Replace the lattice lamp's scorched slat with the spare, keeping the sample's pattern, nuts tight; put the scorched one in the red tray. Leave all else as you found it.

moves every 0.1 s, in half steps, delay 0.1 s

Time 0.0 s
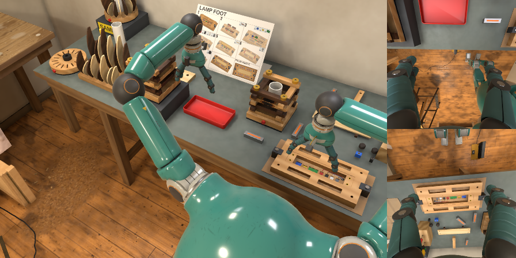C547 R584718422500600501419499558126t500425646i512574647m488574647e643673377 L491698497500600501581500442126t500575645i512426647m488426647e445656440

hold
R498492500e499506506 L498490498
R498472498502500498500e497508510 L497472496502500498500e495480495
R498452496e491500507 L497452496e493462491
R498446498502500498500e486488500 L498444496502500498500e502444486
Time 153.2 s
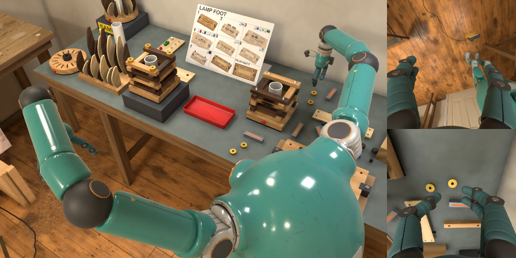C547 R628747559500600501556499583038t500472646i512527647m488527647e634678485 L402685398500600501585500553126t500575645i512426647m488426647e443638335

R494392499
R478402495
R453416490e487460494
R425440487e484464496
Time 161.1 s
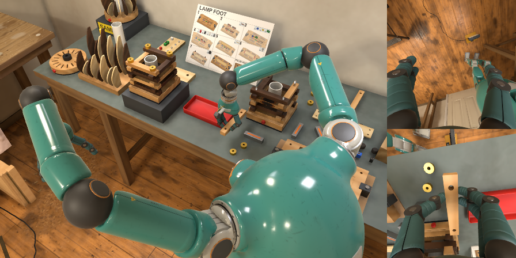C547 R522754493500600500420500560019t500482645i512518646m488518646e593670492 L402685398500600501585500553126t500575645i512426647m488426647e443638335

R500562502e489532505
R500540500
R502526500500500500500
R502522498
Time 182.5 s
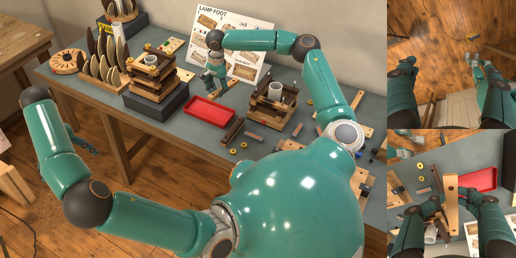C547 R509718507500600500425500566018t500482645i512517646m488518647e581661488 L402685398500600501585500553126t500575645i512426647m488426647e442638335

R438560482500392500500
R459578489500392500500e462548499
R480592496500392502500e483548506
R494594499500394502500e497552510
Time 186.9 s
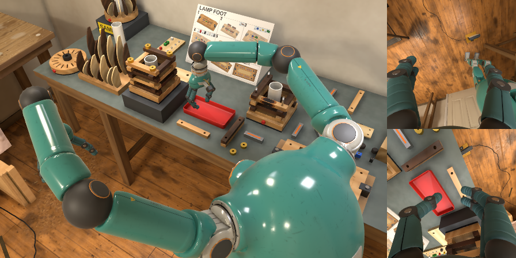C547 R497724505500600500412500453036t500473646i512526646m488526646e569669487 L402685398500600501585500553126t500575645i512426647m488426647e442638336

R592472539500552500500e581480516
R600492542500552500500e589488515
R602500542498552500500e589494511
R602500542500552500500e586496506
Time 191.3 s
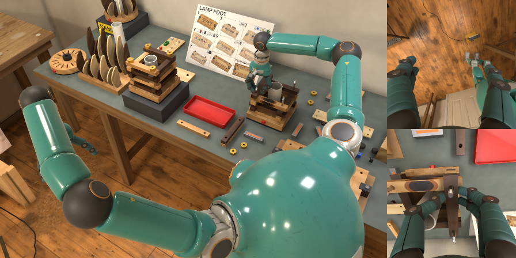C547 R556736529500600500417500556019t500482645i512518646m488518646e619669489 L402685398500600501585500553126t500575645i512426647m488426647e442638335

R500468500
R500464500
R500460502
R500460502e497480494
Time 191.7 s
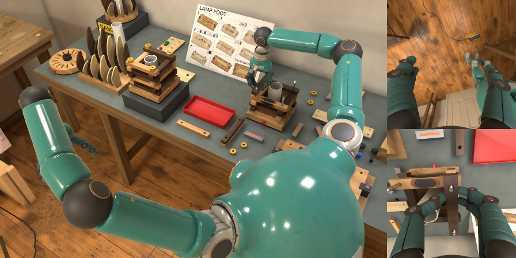C547 R556730529500600500417500556018t500482645i512518646m488518646e619667489 L402685398500600501585500553126t500575645i512426647m488426647e442638335

R500464500
R498466500
R500482500
hold
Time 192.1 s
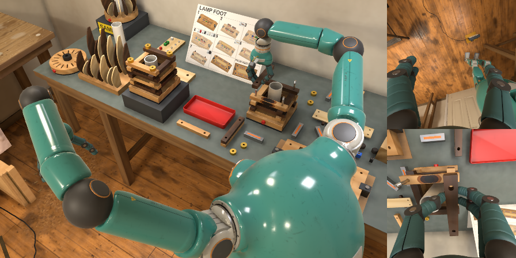C547 R556722529500600500417500556018t500482645i512518646m488518646e618664488 L402685398500600501585500553126t500575645i512426647m488426647e443637335

hold
hold
R489492495500498500500
R471486488500492500500
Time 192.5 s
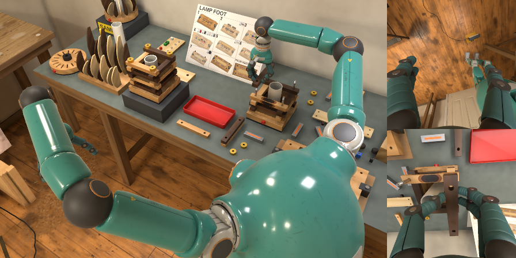C547 R556721529500600500417500556018t500482645i512518646m488518646e618664488 L402685398500600501585500553126t500575645i512426647m488426647e443638335

R444488477500478500500
R421494466500464500500
R406498463500456500500e434496510
R404498462500452500500e429494508
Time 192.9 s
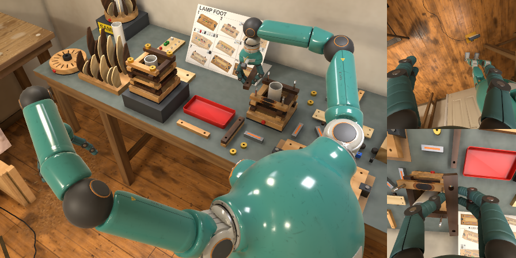C547 R543718524500600500408500539018t500482645i512518646m488518646e611663489 L402685398500600501585500553126t500575645i512426647m488426647e443638335

R404498460500450500500e425498505
R404498458500448500500e423502501
R402498460500448502500e416504498
R404502460500450502500e416508494
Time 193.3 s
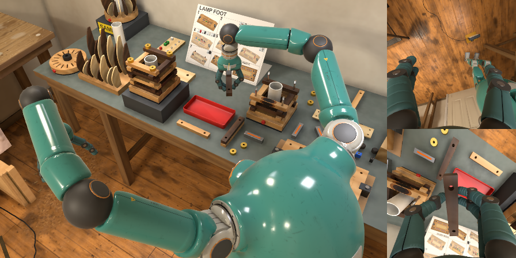C547 R522718515500600500400500501018t500482645i512518646m488518646e594663490 L402685398500600501585500553126t500575645i512426647m488426647e442638335

R404506460500450500500e415510490
R406512463502448500500e413512486
R419536468500450500500e427524485
R435558474500450502500
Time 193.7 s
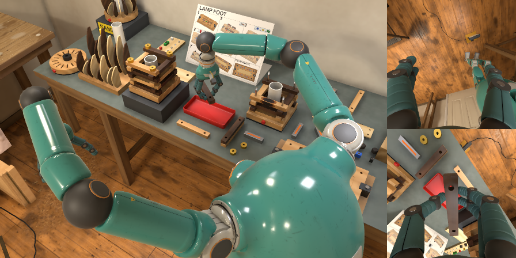C547 R501721506500600500407500464018t500482645i512518646m488518646e575665488 L402685398500600501585500553126t500575645i512426647m488426647e442638336

R462586483500450502500
R485600492500448502500
R496602498500450502500
R500602498500456500500e497550506
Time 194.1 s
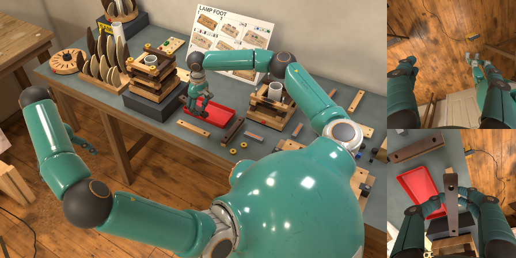C547 R494739503500600500427500431018t500482645i512518646m488518646e567675487 L402685398500600501585500553126t500575645i512426647m488426647e443638335

R500594500500468500500e496544503
R500582502502480500500e496540502
R502562500
R502540500500498502500
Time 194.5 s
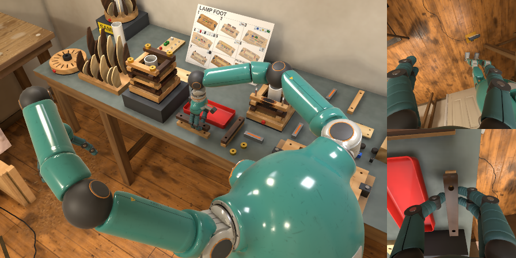C547 R494759503500600500443500418018t500482645i512518646m488518646e565686488 L402685398500600501585500553126t500575645i512426647m488426647e442638335

R500528500
R500518500500500500500
R500508500
hold
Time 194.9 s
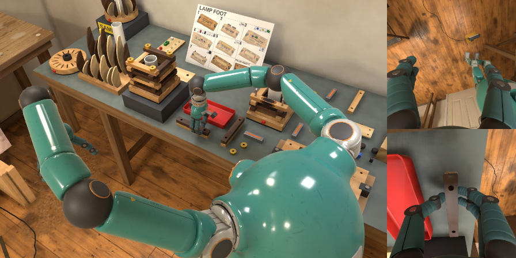C547 R494764503500600500444500417018t500482645i512518646m488518646e565690488 L402685398500600501585500553126t500575645i512426647m488426647e442638335

hold
Rt500514495i500489496m500488496
Rt500505499i500496499m500496499
Rt500499500i500501500m500501500
Rt500498500i500502500m500502500
Rt500497500i500503500m500503500
Rt500496500i500504500m500504500
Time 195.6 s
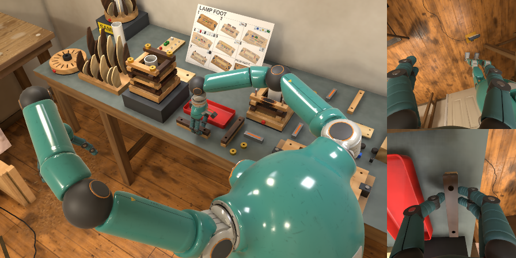C547 R494764503500600500444500417023t500480646i512520646m488520647e565690488 L402685398500600501585500553126t500575645i512426647m488426647e442638335

Rt500494500i500506500m500506500
hold
hold
hold
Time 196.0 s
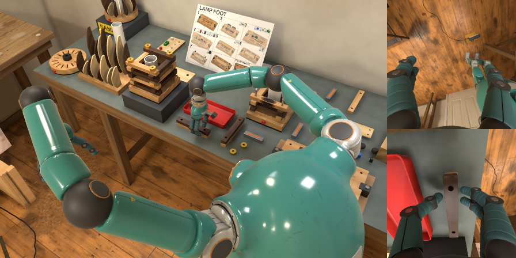C547 R494764503500600500444500417035t500474646i512525646m488525647e565690488 L402685398500600501585500553126t500575645i512426647m488426647e442638335

Rt500499500
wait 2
R500498500
R500494500
R500476500
R500452500
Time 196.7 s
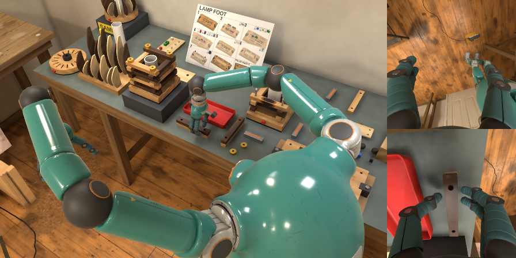C547 R494763503500600500444500417036t500473646i512526646m488526647e565689488 L402685398500600501585500553126t500575645i512426647m488426647e442638335

R500422500
R500404500e504446497
R500394500e503440494
R502394500e503444492
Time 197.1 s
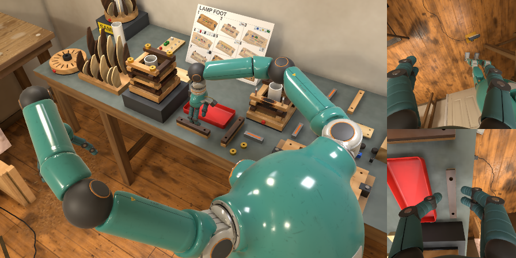C547 R494745503500600500444500417036t500473646i512526646m488526647e567681488 L402685398500600501585500553126t500575645i512426647m488426647e442638335

R510396501e509448493
R522400503e521450496
R552422506e548458506
R578448507
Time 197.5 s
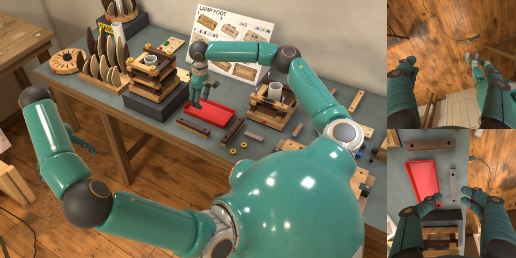C547 R498724504500600500444500417036t500473646i512526646m488526647e569669487 L402685398500600501585500553126t500575645i512426647m488426647e443638335

R596470509
R605492511
R607500511
R606500509e603492500
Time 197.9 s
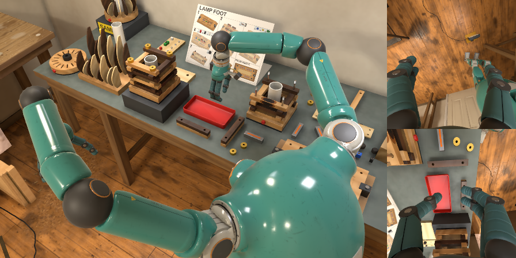C547 R519718506499600501444500417036t500473646i512526646m488526647e589665490 L402685398500600501585500553126t500575645i512426647m488426647e443638335

R606502509e600492492
R608500509
R606498509
R606502509
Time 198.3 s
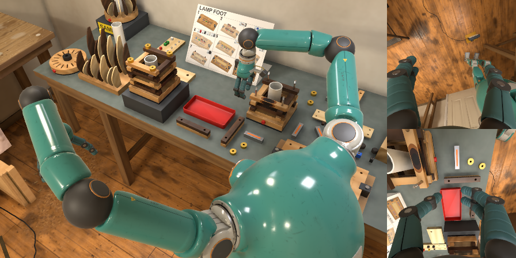C547 R542718508499600501444500417036t500473646i512526646m488526647e612664489 L402685398500600501585500553126t500575645i512426647m488426647e443637335

R605502511
R605502511
R594506507
R578512505
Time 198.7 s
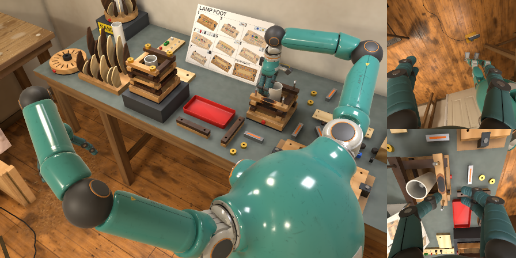C547 R565719510500600501444500417036t500473646i512526646m488526647e632665483 L402685398500600501585500553126t500575645i512426647m488426647e443638335

R550518506
R524522503
R506514501
hold
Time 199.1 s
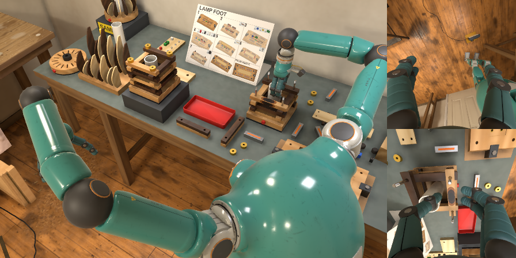C547 R574723511500600501444500417036t500473646i512526646m488526647e641666478 L402685398500600501585500553126t500575645i512426647m488426647e443638335

R500500500
hold
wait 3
R502518502498500500500
R503538504
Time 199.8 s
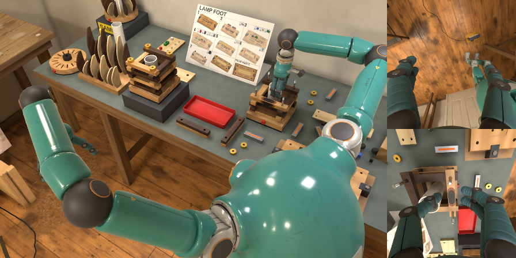C547 R574723511500600501444500417036t500473646i512526646m488526647e641667478 L402685398500600501585500553126t500575645i512426647m488426647e443637335

R502552502e502506502
R500554500
R500548500
R500538500
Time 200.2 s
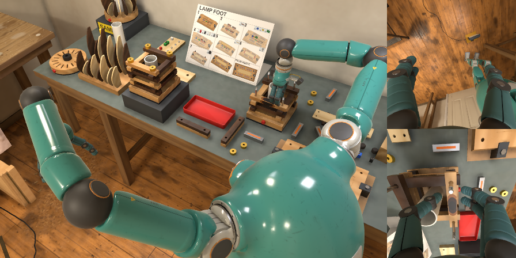C547 R574734512500600500444500417036t500473646i512526646m488526647e641668479 L402685398500600501585500553126t500575645i512426647m488426647e442638336

R500530500
R500522500
hold
hold
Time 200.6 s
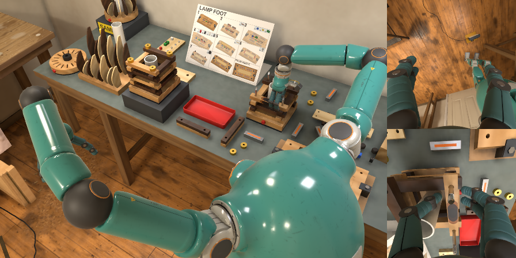C547 R575740512500600500444500417036t500473646i512526646m488526647e641670479 L402685398500600501585500553126t500575645i512426647m488426647e442638335

hold
R500500500t500509500i500492500m500492500
Rt500512500i500488500m500488500
Rt500513500i500488500m500488500
Rt500502499i500499499m500499499
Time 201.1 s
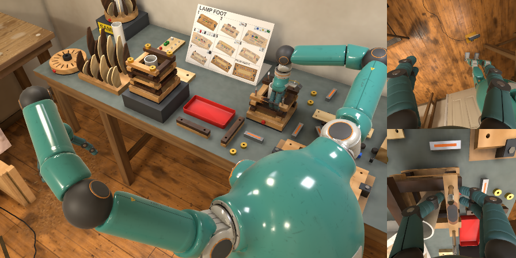C547 R574740512500600500444500417024t500480646i512520647m488520647e641670479 L402685398500600501585500553126t500575645i512426647m488426647e442638335

Rt500508496i500496497m500495497
Rt500515492i500490495m500489495
Rt500519492i500486495m500486495
Rt500517492
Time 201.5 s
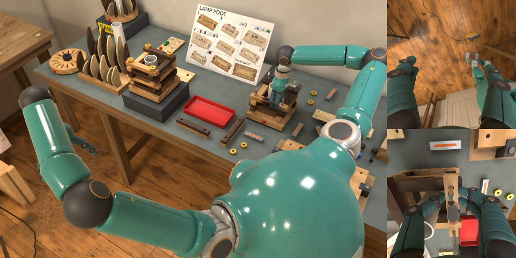C547 R574740512500600500444500417019t500482645i512519646m488519646e641670479 L402685398500600501585500553126t500575645i512426647m488426647e442638335

Rt500517493i500486495m500485495
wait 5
R500492500
R500484500
R500476500
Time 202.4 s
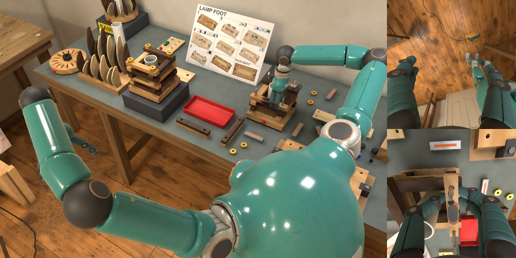C547 R574740512500600500444500417019t500483645i512518646m488518646e641670479 L402685398500600501585500553126t500575645i512426647m488426647e442638335

R500470500
R500466500
R500466500
R500466502
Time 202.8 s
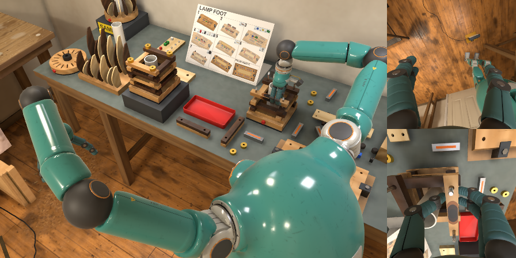C547 R575734512500600500444500417019t500483645i512518646m488518646e641669479 L402685398500600501585500553126t500575645i512426647m488426647e442638335

R500468502
R500468500
R500468500
R500468500
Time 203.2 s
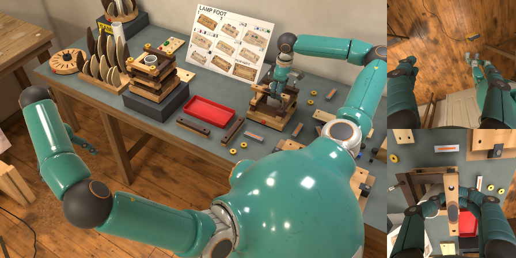C547 R574726512500600500444500417019t500483645i512518646m488518646e641667478 L402685398500600501585500553126t500575645i512426647m488426647e442638335

R500472500
R500484500
hold
R500500500
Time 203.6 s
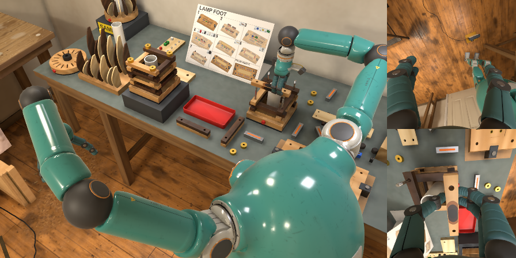C547 R575721512500600500444500417019t500483645i512518646m488518646e641666478 L402685398500600501585500553126t500575645i512426647m488426647e442638335

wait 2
R490492503
R475484509e478492512
R446486518e453488525
R419492524e429496538
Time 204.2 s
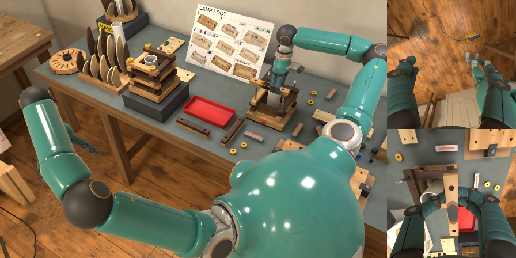C547 R572719513500600500444500417019t500483645i512518646m488518646e638666479 L402685398500600501585500553126t500575645i512426647m488426647e442638335

R402500531e410504544
R395500534e400504540
R393498534
R395502532502500500500
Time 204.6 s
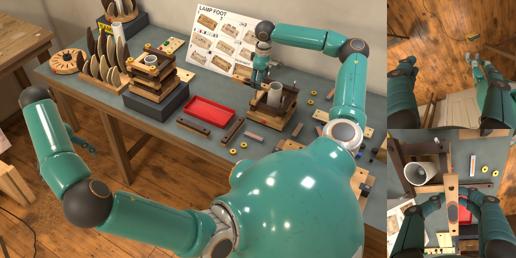C547 R552718519500600499444499417019t500483645i512518646m488518646e620665488 L402685398499600501585500553126t500575645i512426647m488426647e443638335

R395496532
R395502534
R397516532
R406532529
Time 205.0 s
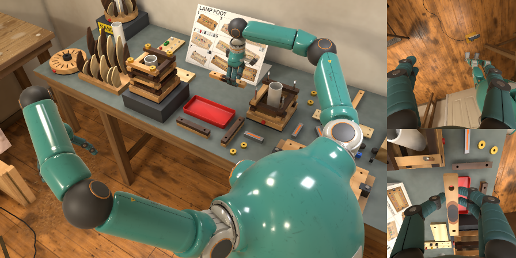C547 R529718525500600499444500417019t500483645i512518646m488518646e595668492 L402685398500600501585500553126t500575645i512426647m488426647e442638335

R433562522e420532492
R460588513e456540499
R483594508e485544504
R498592502e501544508
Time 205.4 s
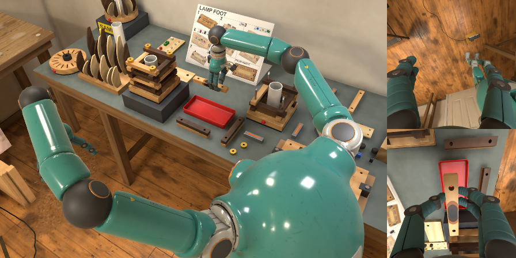C547 R514730530500600499444500417019t500483645i512518646m488518646e577674490 L402685398500600501585500553126t500575645i512426647m488426647e443638335

R500560502
R502538500
R500518498
R500506500
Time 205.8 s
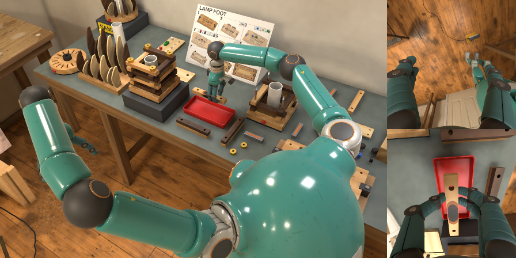C547 R513745530500600500444500417019t500483645i512518646m488518646e577682492 L402685398500600501585500553126t500575645i512426647m488426647e442638335

hold
hold
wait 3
R503524492
R506552487
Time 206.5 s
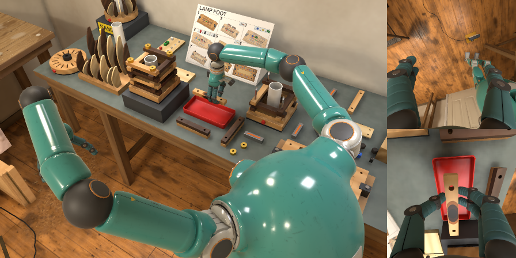C547 R513746530500600500444500417019t500483645i512518646m488518646e577682492 L402685398500600501585500553126t500575645i512426647m488426647e442638335

R508570487
R505572489
R503564492
R500548498m500484494
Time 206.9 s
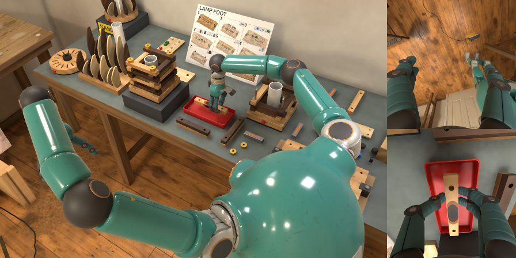C547 R514759528500600500444500417019t500483645i512518646m488518646e579689493 L402685398500600501585500553126t500575645i512426647m488426647e442638335

R500532500e494510499
R500522500
hold
hold
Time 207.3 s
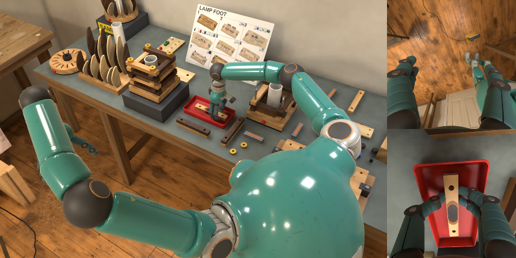C547 R514767528500600500444500417019t500483645i512518646m488518646e578692492 L402685398500600501585500553126t500575645i512426647m488426647e442638335

hold
R500502500t500513495i500490497m500488496
Rt500504499i500496499m500496499
Rt500499500i500501500m500501500
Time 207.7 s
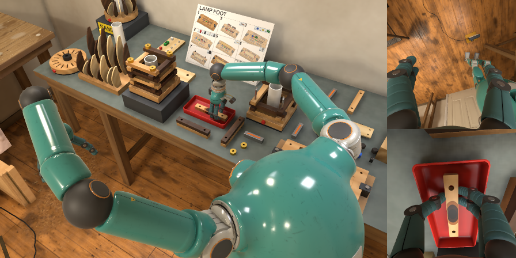C547 R514767528500600500444500417019t500482645i512518646m488518646e578692492 L402685398500600501585500553126t500575645i512426647m488426647e442638335

Rt500498500i500502500m500502500
Rt500497500i500503500m500503500
R500500500t500497500i500504500m500504500
Rt500494500i500506500m500506500
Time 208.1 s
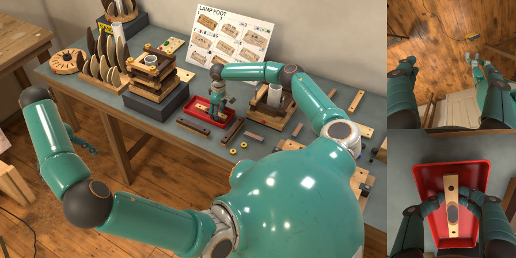C547 R514768528500600500444500417025t500479645i512521646m488521646e578692492 L402685398500600501585500553126t500575645i512426647m488426647e442638335

Ri500504500
Rt500496500
hold
hold
hold
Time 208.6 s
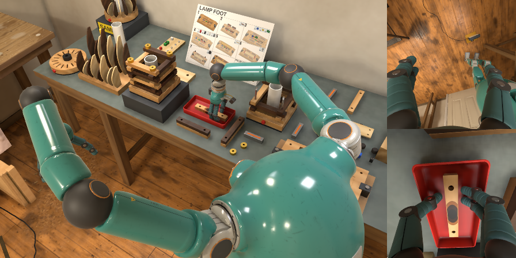C547 R514767528500600500444500417036t500473645i512525646m488526646e578692492 L402685398500600501585500553126t500575645i512426647m488426647e442638335

hold
R500498500
R500494500
R500476500
R500452500
R500422500
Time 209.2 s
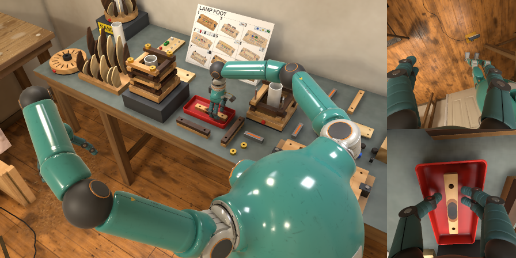C547 R514764528500600500444500417036t500473645i512525646m488526646e579691493 L402685398500600501585500553126t500575645i512426647m488426647e442638335

R500402500500502500500
R500394500500506500500
R500392502500510500500e499442494
R500394502500514500500e493442491
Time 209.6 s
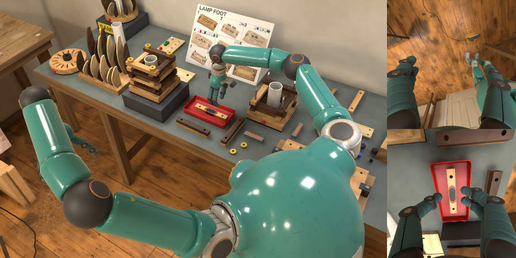C547 R514743527500600500441500419036t500473645i512525646m488526646e580682493 L402685398500600501585500553126t500575645i512426647m488426647e442638335

R502394500500518498500e493448489
R516398500500522498500e505452491
R534408502500524500500e525454493
R562430503500524500500
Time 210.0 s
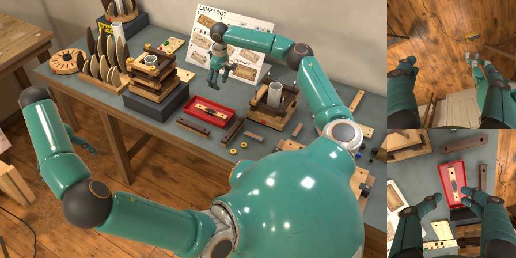C547 R517720528500600500430500428036t500473645i512525646m488526646e580670491 L402685398500600501585500553126t500575645i512426647m488426647e442638335

R588460503498524500500
R602482502498526500500
R608494505500526500500
R608500503500524500500e600492490
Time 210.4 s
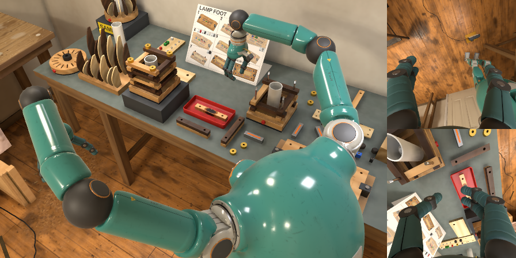C547 R536712528500600500418500443036t500473645i512525646m488526646e597664491 L402685398500600501585500553126t500575645i512426647m488426647e443638335

R606502503498524500500e593492483
R606500503498526500500
R608500503500526498500
R608500505500524498500
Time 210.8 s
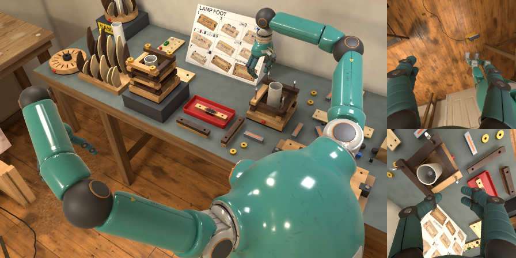C547 R559712529500600500409500459036t500473645i512525646m488526646e618663488 L402685398500600501585500553126t500575645i512426647m488426647e443638335

R606500505500524500500
R606500503498524500500
R606500503500524500500
R606500503500526500500
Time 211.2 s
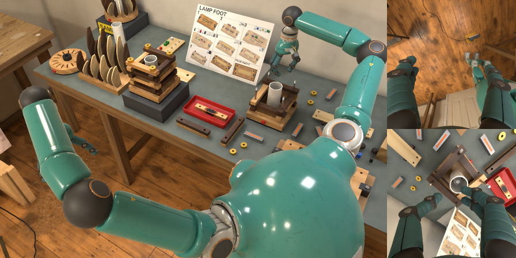C547 R583712530500600500403500477036t500473645i512525646m488526646e635664481 L402685398500600501585500553126t500575645i512426647m488426647e443638335

R608500505500526500500
R608500505498526498500
R606500505498524498500
R606500503500524500500
